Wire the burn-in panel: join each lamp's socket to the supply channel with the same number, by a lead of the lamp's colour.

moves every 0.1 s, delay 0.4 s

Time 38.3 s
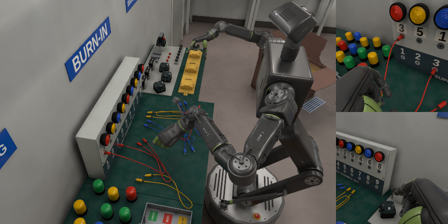C542 R543696599474583450405469498072t515488623i516605624m506544575r490540566l479539560e650685623 L490720457467587537574500567010t517471606i517435608m507457574r490459566l479461559e558679384

L490516521499499499500
L489519518499500499500
L488521515499500499500
L488522511499500499500
L488523509
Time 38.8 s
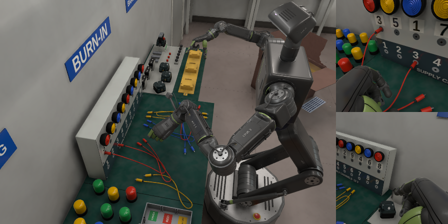C542 R543696599474583450405469498072t515488623i516605624m506544575r490540566l479539560e650685623 L485728470468588534573500568010t517471606i517435608m507457574r490459566l479461559e548687399

L488524505499500499500e496507514
L488524503e496506513
L489519502e498505510
L493514501
L497507499
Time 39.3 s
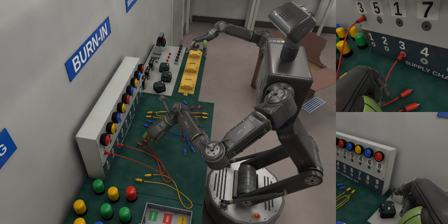C542 R543696599474583450405469498072t515488623i516605624m506544575r490540566l479539560e650685623 L477742477471590532574500568010t517471606i517435608m507457574r490459566l479461559e545693409

hold
hold
hold
hold
hold
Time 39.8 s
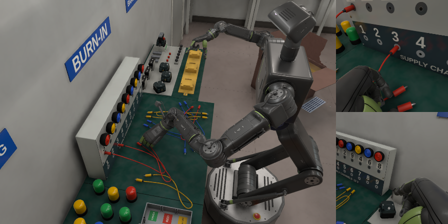C542 R543696599474582450405469498072t515488623i516605624m506544575r490540566l479539560e650685623 L474748477471590532574500568010t517471606i517435608m507457574r490459566l479461559e545695412

L499500501499500501500
L498502503498501503500
L498504505497502504500
L498505506495502505500
L498506505495502506500
L498507504496502506500
L499508502497502504500
L500509501498501502500
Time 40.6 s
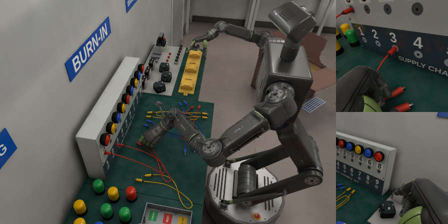C542 R543696599474582450405469498072t515488623i516605624m506544575r490540566l479539560e650685623 L473749479467590529575506566010t517471606i517435608m507457574r490459566l479461559e544696415

L500508500499500501500
L501507499
hold
hold
L502502500
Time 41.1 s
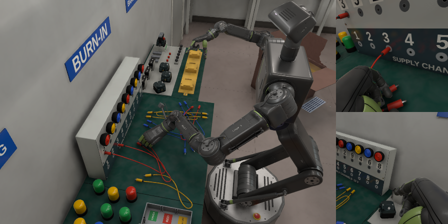C542 R543696599474582450405469498072t515488623i516605624m506544575r490540566l479539560e650685623 L472754481461589525576515564010t517471606i517435608m507457574r490459566l479461559e544699418

L503501501
L504501502
L505501502501500499500
L506503503505500494500
L506503503509499490500
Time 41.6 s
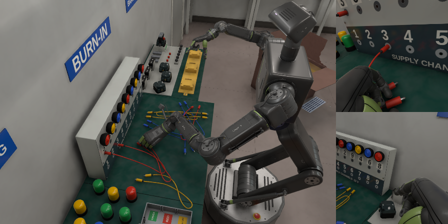C542 R543696599474582450405469498072t515488623i516605624m506544575r490540566l479539560e650685623 L472755481461589525576516564009t518470606i517435608m507457574r490459566l479461559e545700418

L504502502507499492500t499502501e498496497
Li500501500
Lt499503502
hold
Lt499503502
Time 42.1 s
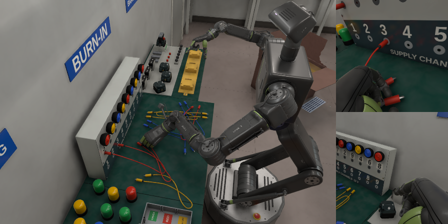C542 R543696599474582450405469498072t515488623i516605624m506544575r490540566l479539560e650685623 L475756483469590532576503565008t518469605i517435608m507457574r490459566l479461559e544699417

L502501499t499503502
L501500497t499504502
L500500494
hold
Lt498502501
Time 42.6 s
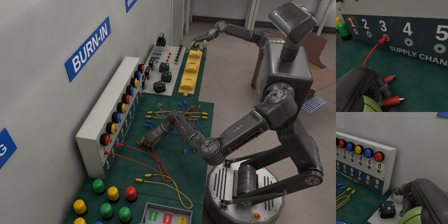C542 R543696599474582450405469498072t515488623i516605624m506544575r490540566l479539560e650685623 L475755483470590532576502565008t518470606i518436608m507457574r490459566l479461559e544699417

Lt498501501
Lt498500501
hold
Lt497500500
Lt499495499i501505500
